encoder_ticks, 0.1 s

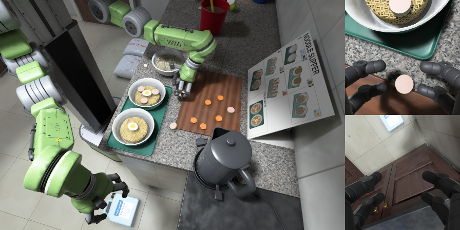R joints 28 -1 77 38 134 132 31, 534 -424 914, 16 -5 -99, 28 96 0, 59, tips 18 -38 147, 18 37 147, -18 37 147, -18 -37 147. L joints -3 2 70 27 80 -148 8, 503 98 840, -26 -30 -92, -52 85 -13, 44, tips 18 30 130, 18 -30 131, -18 -30 131, -18 30 131. Torso joints 658. Base. Camera 714 -385 1488, -23 46 -86, 89 45 1
2362,2038,2925,2482,3571,3548,2399,59,18,-38,147,18,37,147,-18,37,147,-18,-37,147,2017,2075,2839,2359,2957,367,2140,44,18,30,130,18,-30,131,-18,-30,131,-18,30,131,658,0,0,2048

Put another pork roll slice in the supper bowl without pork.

2362,2038,2924,2481,3571,3548,2399,60,18,-38,147,18,38,147,-18,38,147,-18,-38,147,2017,2071,2835,2367,2951,373,2137,44,18,30,130,18,-30,131,-18,-30,130,-18,30,130,658,0,0,2048
